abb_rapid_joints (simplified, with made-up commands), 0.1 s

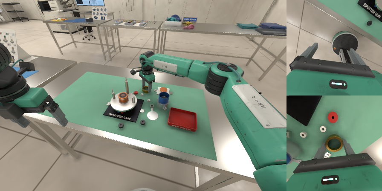R joints 91 10 -98 58 -85 84 -75, 735 -43 24, 0 0 -100, 85 53 0, 58. L joints 106 72 -76 138 116 -105 70, 347 299 207, 0 0 -100, 0 -100 0, 110. Torso joints 548. Camera 138 -1 503, 74 -2 -68, -3 -100 0
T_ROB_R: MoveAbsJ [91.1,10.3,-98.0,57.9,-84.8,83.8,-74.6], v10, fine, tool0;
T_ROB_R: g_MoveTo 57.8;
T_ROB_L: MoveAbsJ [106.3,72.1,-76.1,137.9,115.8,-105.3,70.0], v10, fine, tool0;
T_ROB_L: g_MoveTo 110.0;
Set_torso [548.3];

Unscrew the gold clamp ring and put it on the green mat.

T_ROB_R: MoveAbsJ [91.1,10.2,-98.0,57.8,-84.8,83.9,-74.6], v10, fine, tool0;
T_ROB_R: g_MoveTo 67.8;
